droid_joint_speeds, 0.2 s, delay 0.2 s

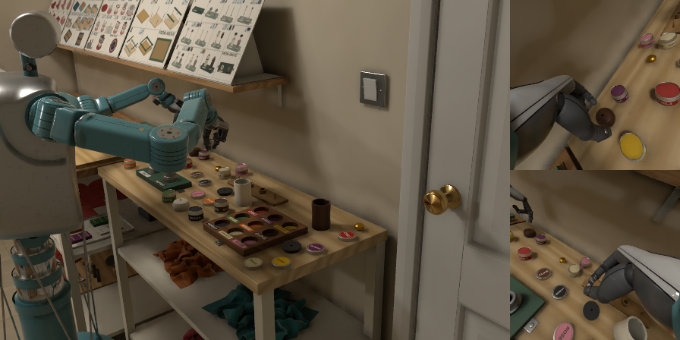R joints 79 51 -65 107 67 -61 54, 558 -157 158, -6 38 -92, 99 15 0, 2, tips 16 33 124, 16 56 125, 6 44 67. L joints 67 29 -35 64 61 -71 -9, 664 240 85, -6 -14 -99, -90 43 0, 35, tips 14 -13 124, 15 -81 126, 6 -44 74. Torso joints 265. Base. Camera -211 -1596 656, 51 79 -34, 83 -55 -4

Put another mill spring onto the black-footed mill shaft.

[0.12, -0.46, -0.06, 0.44, -0.36, -0.54, 0.78, 1.00, 0.000, 0.000, 0.000, 0.000, 0.000, 0.000, 0.000, 0.000, 0.000, 0.00, 0.00, 0.00, 0.00, 0.00, 0.00, 0.00, 0.64, 0.000, 0.000, 0.000, 0.000, 0.000, 0.000, 0.000, 0.000, 0.000, 0.000, 0.000, 0.000, 0.00]
